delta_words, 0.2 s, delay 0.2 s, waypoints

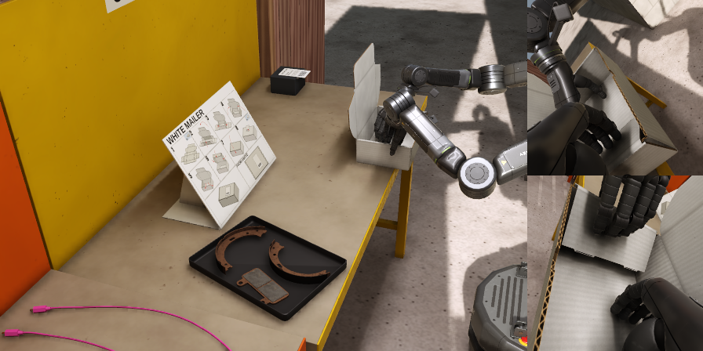R 397 993 1836, -1 100 0, -78 0 -63, 50, tips 14 16 124, 20 81 125, 4 81 125, -13 82 122, -27 83 109. L 370 939 1677, -18 98 7, -40 -1 -91, 42, tips 15 -18 125, 21 -77 126, 4 -73 125, -12 -73 122, -27 -75 109. Base. Camera 1810, -3 52 85, 100 5 0

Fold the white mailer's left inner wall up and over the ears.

R right 4 down 13 away 1 tipright 1 open 2t501498500i500499500m500500500r500501500l500500500 L left 8 down 22 near 2 tipnear 2 tipleft 1 close 8t500491500i500503500m500498500r500508500l500508500 B500500500
